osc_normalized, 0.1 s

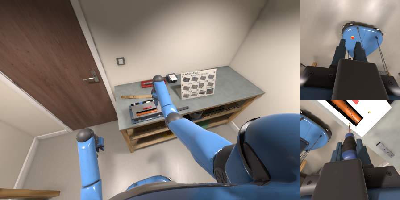R 665 -241 1063, 0 -1 -100, 77 -63 1, 30. L 414 234 1005, 0 0 -100, 0 -100 0, 22. Base. Head -16 49. Camera 105 -22 1766, 63 -18 -76, -28 -96 0

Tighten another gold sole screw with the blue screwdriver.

[-0.002, 0.000, 0.002, 0.008, -0.002, 0.340, 1.00, 0.000, 0.000, 0.000, 0.000, 0.000, 0.000, 0.53, 0.000, 0.000, 0.000, 0.000, 0.000]
